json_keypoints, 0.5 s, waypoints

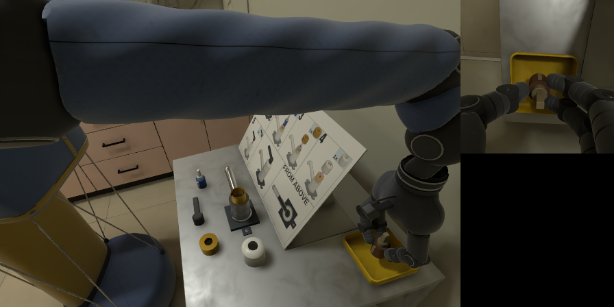R 1015 -317 77, -1 0 -100, -24 97 0, 18, tips 0 -21 176, 15 20 178, -15 18 178. Base. Camera 767 -581 561, -8 77 -63, 99 1 -12
{"arm": {"points": [1016.2, -317.3, 197.4, 1019.9, -335.5, 77.4, 1010.7, -298.9, 77.5], "thumb": [0.0, -21.2, 176.1], "index": [15.2, 20.0, 177.7], "middle": [-15.2, 17.8, 177.8]}, "base": [0.0, 0.0, 0.000]}

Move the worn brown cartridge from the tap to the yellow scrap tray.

{"arm": {"points": [1017.6, -315.0, 184.9, 1019.6, -326.1, 64.9, 1013.9, -303.7, 65.0], "thumb": [0.0, -9.2, 171.9], "index": [15.2, 10.2, 174.5], "middle": [-15.2, 7.3, 174.0]}, "base": [0.0, -0.1, 0.000]}
